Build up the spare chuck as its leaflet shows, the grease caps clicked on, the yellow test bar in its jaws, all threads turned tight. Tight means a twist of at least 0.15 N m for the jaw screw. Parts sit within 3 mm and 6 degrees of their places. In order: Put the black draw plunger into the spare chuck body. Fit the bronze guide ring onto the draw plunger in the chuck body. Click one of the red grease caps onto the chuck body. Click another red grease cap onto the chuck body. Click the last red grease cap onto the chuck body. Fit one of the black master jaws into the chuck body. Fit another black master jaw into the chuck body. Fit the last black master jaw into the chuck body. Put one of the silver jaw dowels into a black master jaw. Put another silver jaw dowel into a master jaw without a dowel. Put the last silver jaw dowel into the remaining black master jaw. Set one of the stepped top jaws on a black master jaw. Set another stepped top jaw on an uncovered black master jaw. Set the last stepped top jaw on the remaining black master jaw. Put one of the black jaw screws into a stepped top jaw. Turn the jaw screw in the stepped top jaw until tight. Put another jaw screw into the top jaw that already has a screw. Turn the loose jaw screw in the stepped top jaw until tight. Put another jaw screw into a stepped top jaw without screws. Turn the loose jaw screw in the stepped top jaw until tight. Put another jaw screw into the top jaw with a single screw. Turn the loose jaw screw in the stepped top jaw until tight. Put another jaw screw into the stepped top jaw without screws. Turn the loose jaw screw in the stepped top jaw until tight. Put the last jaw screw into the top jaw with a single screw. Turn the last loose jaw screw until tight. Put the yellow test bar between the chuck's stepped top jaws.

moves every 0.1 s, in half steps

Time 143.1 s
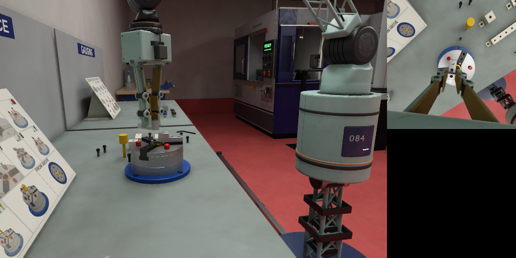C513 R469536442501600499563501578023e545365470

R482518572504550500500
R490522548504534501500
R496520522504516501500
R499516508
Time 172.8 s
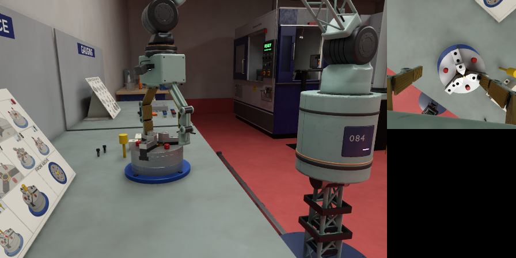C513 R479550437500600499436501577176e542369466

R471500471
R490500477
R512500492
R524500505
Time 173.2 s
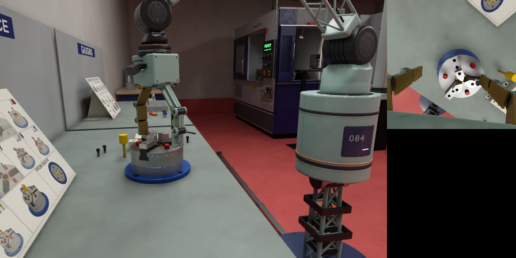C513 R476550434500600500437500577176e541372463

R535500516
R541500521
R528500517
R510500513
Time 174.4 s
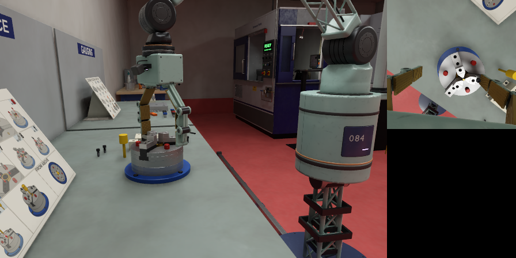C513 R479550437500600499436500577176e542370464

R533500515
hold
hold
R512500496
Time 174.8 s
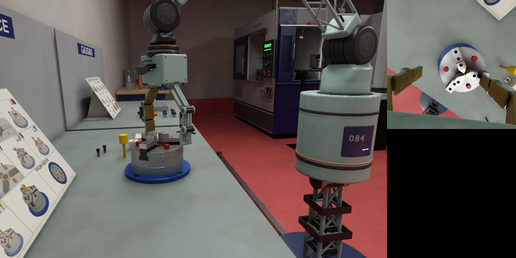C513 R481550438500600499437501577176e543369466

R507500498
R501500503
R485500494
R468500479
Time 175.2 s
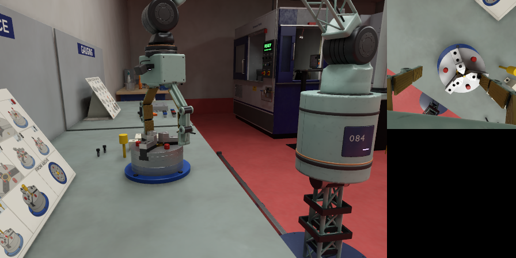C513 R479550437501600500437501578175e542369465

R470500468
R488502476
R510500491
R524500505
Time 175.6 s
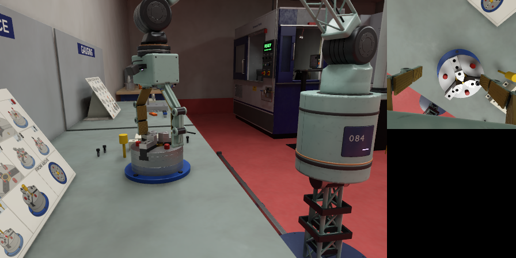C513 R476550434501600500437500577176e541372463

R535500516
R539500520
R535500516
hold
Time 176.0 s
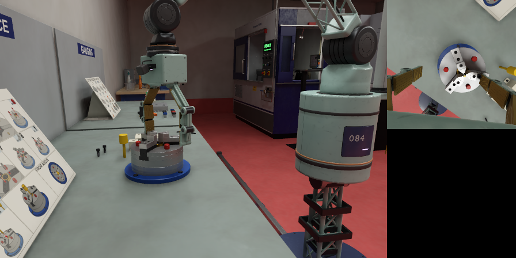C513 R481550438500600499436501577176e543369466

hold
R510500496
hold
R508500497
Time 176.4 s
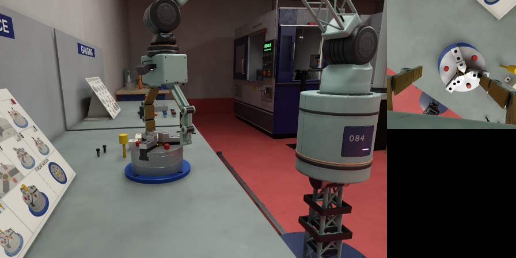C513 R481550438500600499437501578176e543369466

R503500499
R492500499
R474500485
R464500471
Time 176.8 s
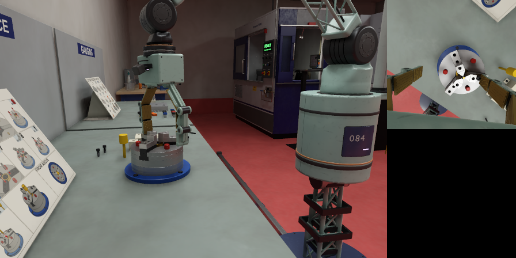C513 R478550436501600500437501578175e542370465

R480502470
R502500484
R520500499
R530500512
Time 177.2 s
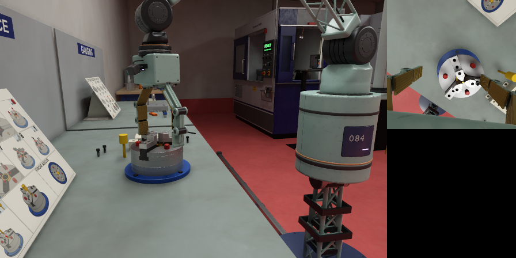C513 R476550435500600500436500577176e541371464

R539500520
R538500519
R518500514
R498500506
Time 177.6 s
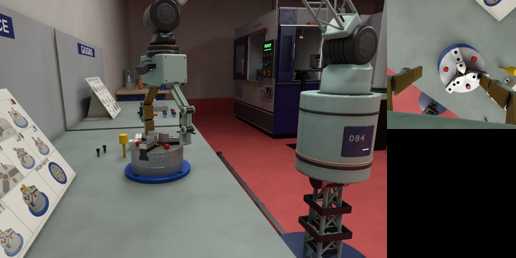C513 R480550438500600499436501577176e543369466

R477500487
R466500471
R481500473
R500500483
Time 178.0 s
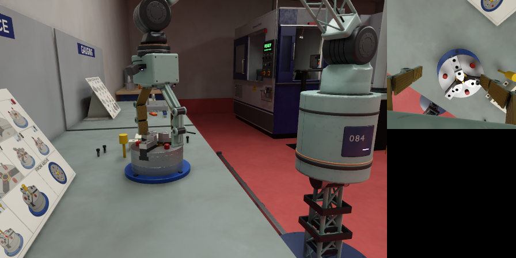C513 R476550434501600501438500578176e541372463

R520502499
R529502509
R538502519
R541502521
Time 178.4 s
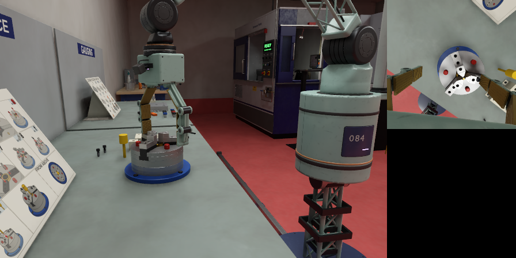C513 R479549437500600500436500577176e543370464

R530502512
hold
hold
hold
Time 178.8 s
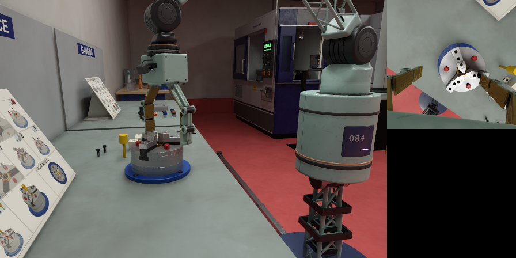C513 R481550438500600500437500577176e543368466

R504504500
R493504502
R477504487
R464502471
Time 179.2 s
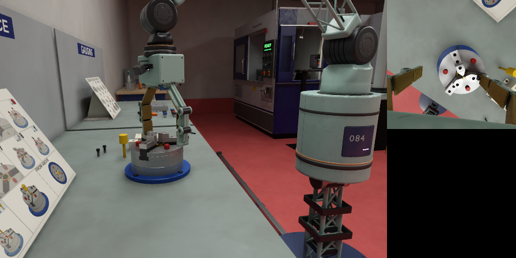C513 R478550436501600500437500578176e542370465

R477500471
R498500482
R519500497
R530500510
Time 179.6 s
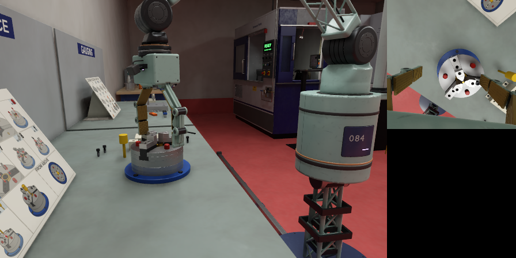C513 R476550434500600500437500577176e541372463

R538502519
R542502523
R533502513
hold
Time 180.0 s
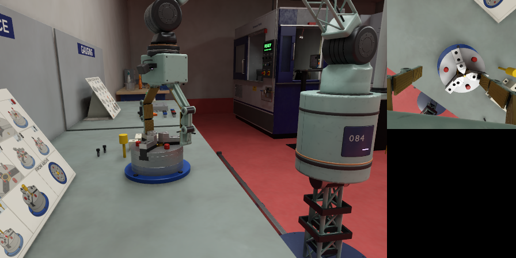C513 R480550438499600500435499576176e544368465

hold
hold
R509504504
R504504510501500498500
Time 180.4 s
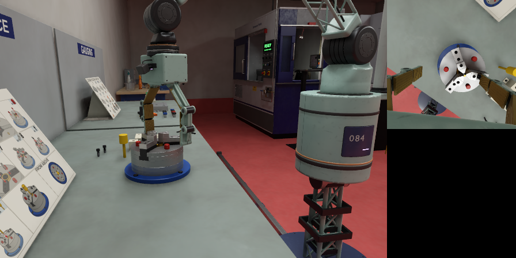C513 R481550438500600500435500576176e543369465

R506504517499478497500
R512502524498452499500
R516500530498432499500
R522500532500428500500
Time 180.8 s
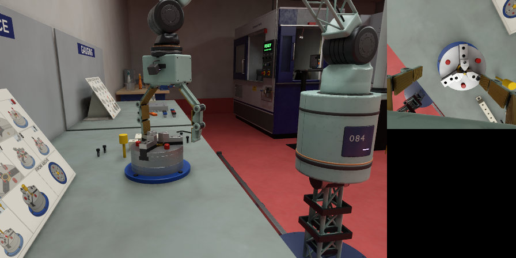C513 R483550443500600500412500547175e544367468

R523500524500454500500
R527500513501484498500
R529498507
R533500503503508499500
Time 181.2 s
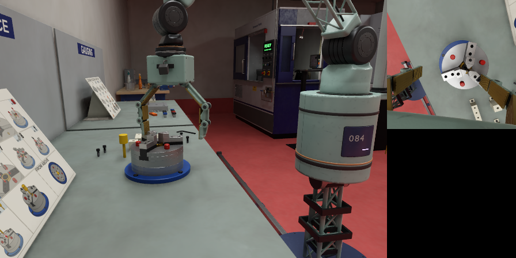C513 R485550446500600499405500532176e545365470

R527500485503530499500
R518500466503556499500
R509500454501572498500
R504500452500576500500
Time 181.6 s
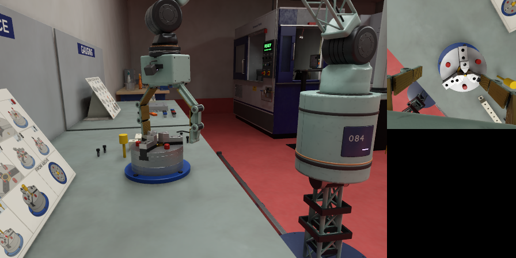C513 R482550439501600501422500562176e544368466

R497500454499574502500
R492500454499576504500
R487500456496576505500
R482500458498578506500
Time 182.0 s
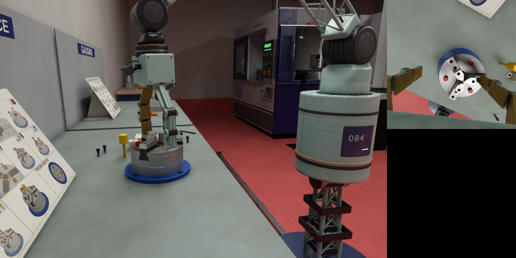C513 R474550433502600501457500590176e540373463

R476500463499578504500
R475502466500576504500
R482500480500554506500
R495500491
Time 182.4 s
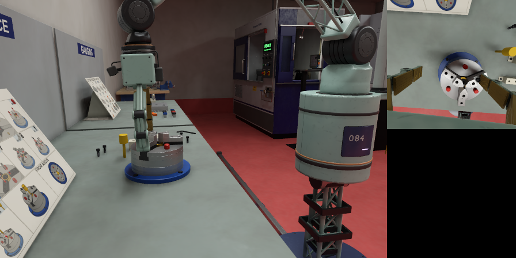C513 R467550432502600501491499600176e537377462

R500500500498516506500
R500498504
R503486503
R502472501
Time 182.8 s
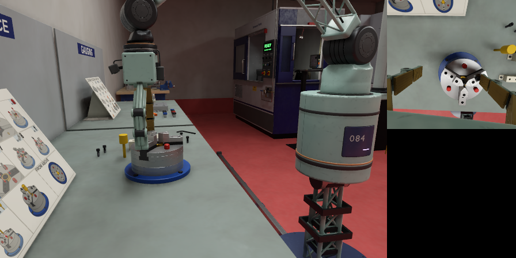C513 R467548432501600500494500600176e537376463

R500454500
R499446502500504500460
R498454510500510500460
R495470524501520498460
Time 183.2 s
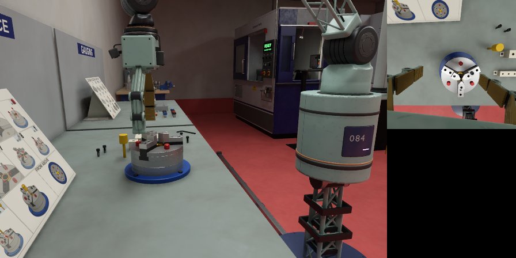C513 R467539434500600499500501600167e542370466

R490484546501538498460
R487490566501552498460
R487498577500558500460
R486508572500556500460
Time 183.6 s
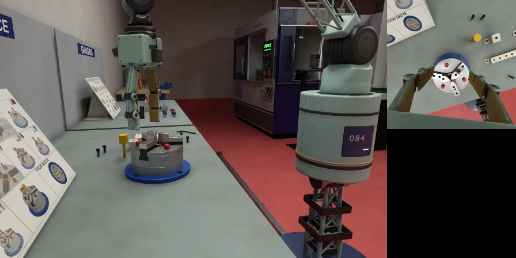C513 R464537448500600499537501593109e541367474

R490516556503544499460
R494520536503528499460
R496528516502512501460
R500530504502504501460
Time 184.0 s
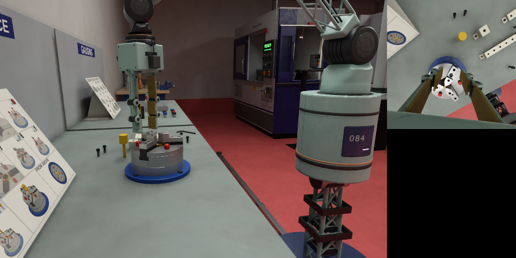C513 R463542454501600499553501585052e538369478

R503520499502500501461
R501508496502500501460
R503500499502500501470
hold
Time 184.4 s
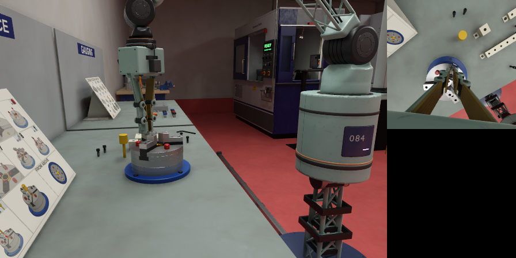C513 R463544454500600500553500585010e537370477

hold
hold
hold
R504500501500534500500
R505500504500566500500
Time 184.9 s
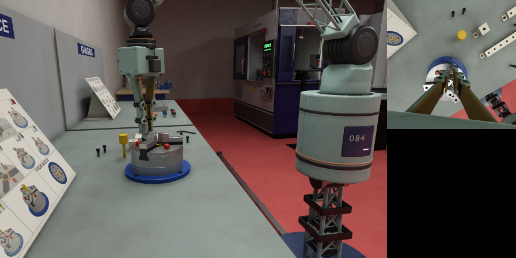C513 R463544454500600500560500580011e537370477

R503500503500556500500
hold
R500500500
hold
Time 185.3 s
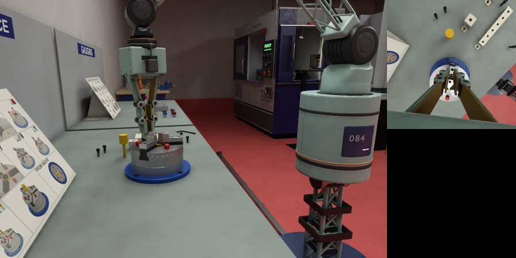C513 R464544454501600500577499563011e537370477

R500500500500502500510
R500500500500502500508
hold
hold
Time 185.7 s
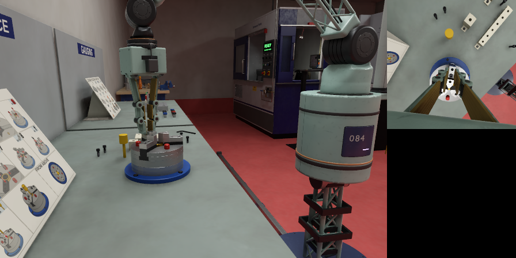C513 R464544454500600500578500563020e537370477

hold
hold
R500486500
R497472501500498500509
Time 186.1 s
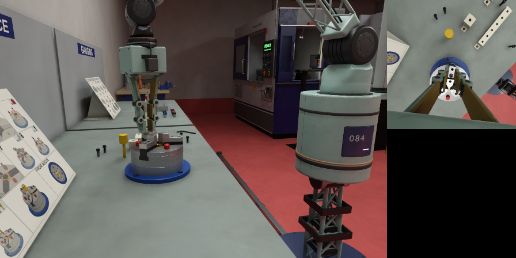C513 R464542454500600500578500563020e538370478

R486468507500490500500
R468478515500482500500
R438494527500466500500
R414502539500454500500
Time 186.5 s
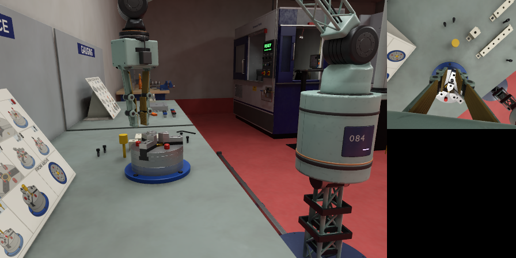C513 R455538459500600500565500576029e537370480

R400514546500446500500
R397522547500444500500
R397530547499442502500
R397536547499442504500
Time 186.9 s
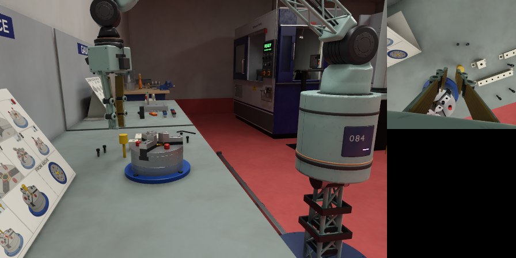C513 R434543468502600500529500596029e524383486

R400542546500444504500
R403548543500448504500
R414558539500454506500
R427562533500460506500
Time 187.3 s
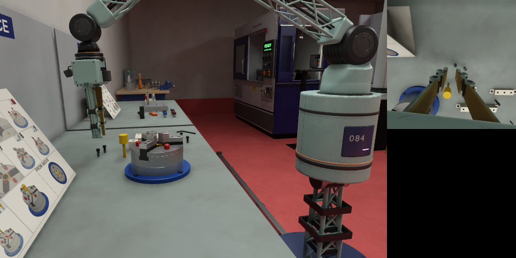C513 R415553477503600500493501600029e511401491

R453554522500474506500
R477542508500488506500
R495522502
hold
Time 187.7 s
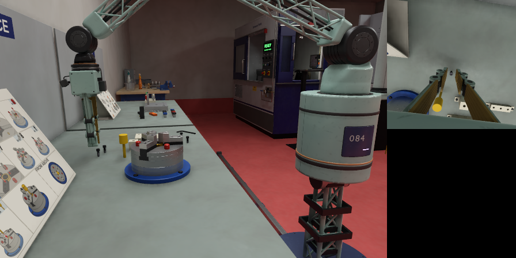C513 R410560479501600499484501599029e506410493

hold
hold
hold
hold
hold
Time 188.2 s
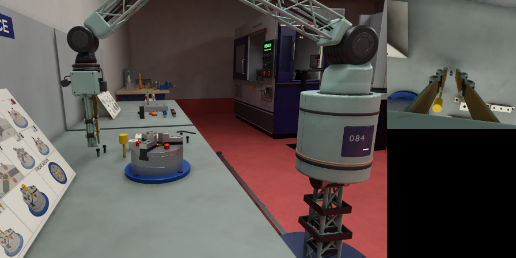C513 R410560479500600500485501599029e507409493

R500508500
R500518500
R500524500
R500522500
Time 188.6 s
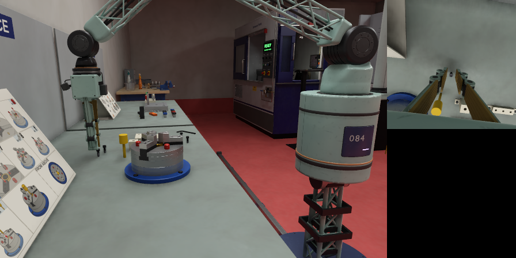C513 R410564479501600500485501599029e506411493

R500514500
R499508502
hold
R500502500502500501471
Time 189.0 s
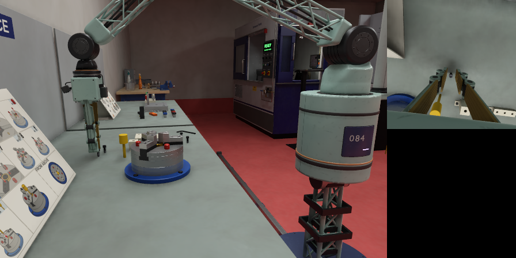C513 R410565479500600500485500599029e505412493

hold
hold
hold
hold
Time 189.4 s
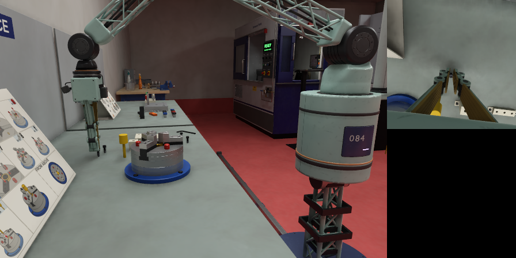C513 R410565479500600500485500599010e505412492

hold
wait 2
R500486500
R501470498
R511444494
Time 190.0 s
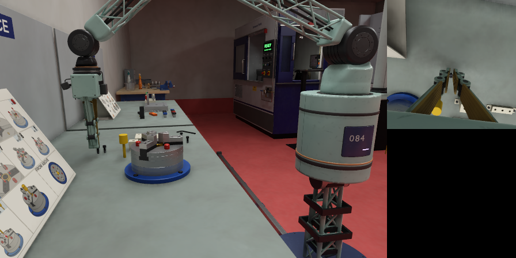C513 R411561479500600500485500599010e506410492

R526428489500502500500
R547420480501506498500
R563422471499508497500
R577436464500510496500
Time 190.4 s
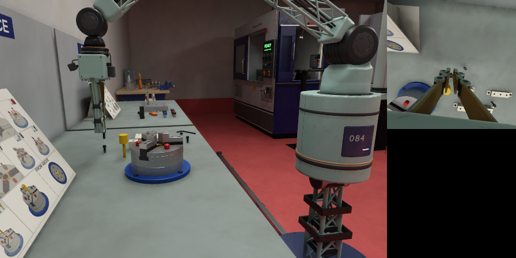C513 R421546474498600500489500599010e515394491

R586446461500510496500
R592458459500510494500
R594466458500510494500
R597472457500512494500
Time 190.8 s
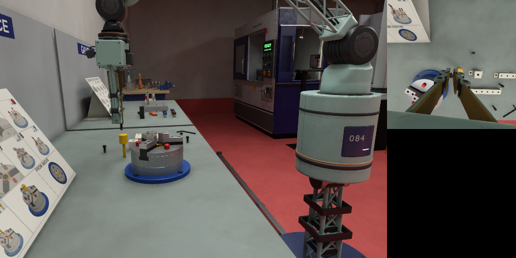C513 R440537466498600500497500600010e528378486

R597478457500512496500
R592488459500510496500
R579498465500510494500
R553506476
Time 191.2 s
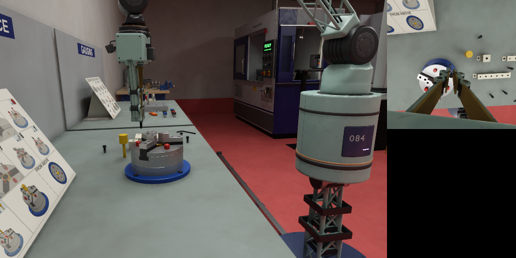C513 R457534458498600500505500600010e539367481

R529512486500504494500
R511510494
hold
hold
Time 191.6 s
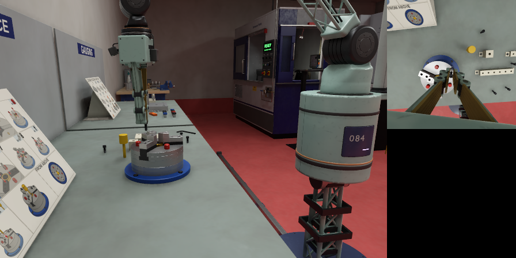C513 R460536457501600500506500600010e539368480

hold
hold
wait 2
R500506500
R500510500
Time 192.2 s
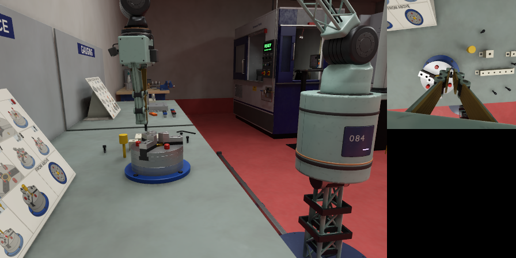C513 R460537457501600500506500600010e539368480

R500512500499500502500
R502510501
R502508501
R500508500
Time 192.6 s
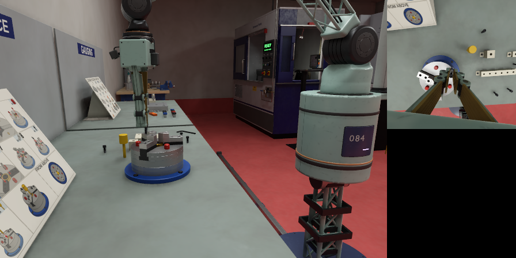C513 R460539457500600500505500600010e538368480

hold
hold
hold
R500506500
R500512500
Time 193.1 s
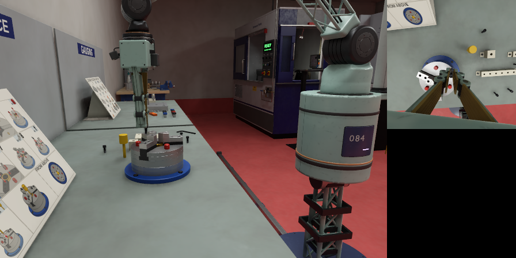C513 R460539457500600500505500600010e538369480

R498516499
R500514500
R500510500
R500508500
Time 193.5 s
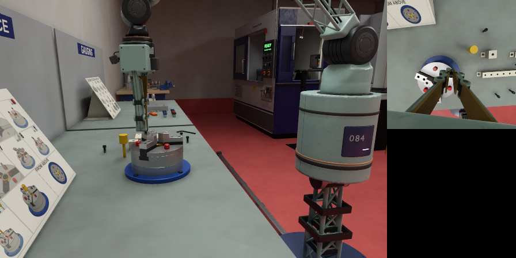C513 R460542457500600500505500600010e536371479

hold
hold
R501502503500534500500
R502502505500568500500
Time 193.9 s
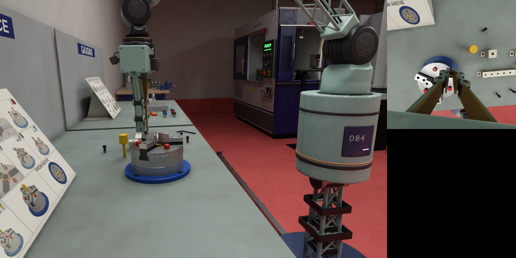C513 R459543457500600500514500599010e536371479

R503500508500586500500
R504500506500586500500
R504500506501576498510
R503500503501544498507
